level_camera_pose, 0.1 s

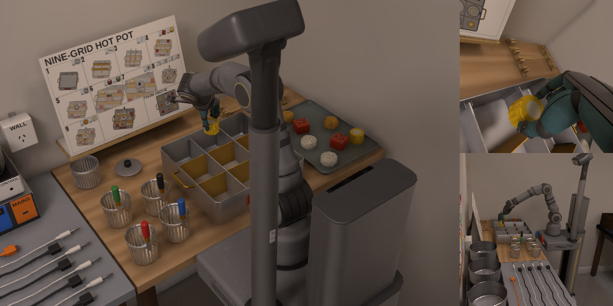R -88 969 1361, 1 100 0, 47 0 88, 23, tips 12 14 104, 13 63 105, 5 37 53. Base. Camera 1109, -2 62 78, 100 3 0
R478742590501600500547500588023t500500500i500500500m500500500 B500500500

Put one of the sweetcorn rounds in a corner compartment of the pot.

R463743580500600500543500590009t501517497i502484496
